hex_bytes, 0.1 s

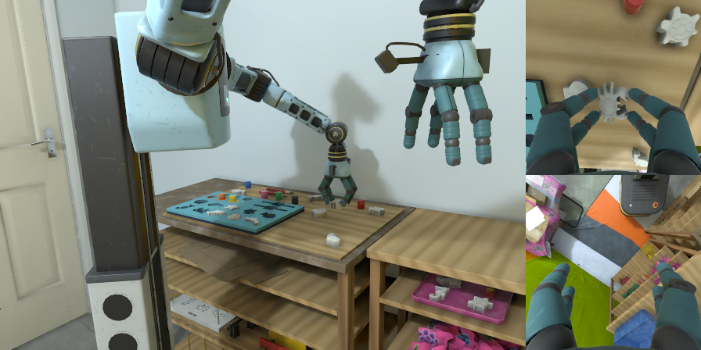R 237 91 535, 0 100 0, -4 0 100, 112, tips 19 -66 131, 19 66 131, -19 66 131, -19 -66 131. L 228 380 1261, 1 100 0, 82 -1 -57, 39, tips 19 28 131, 19 -28 131, -19 -28 131, -19 28 131. Base. Camera 452, -1 22 98, 100 4 0

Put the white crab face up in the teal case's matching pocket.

8008008008008008000008008008008008008008008008008008008007B36D87FC7FE7FF71BC82800800800800800800800800800800800800800800800
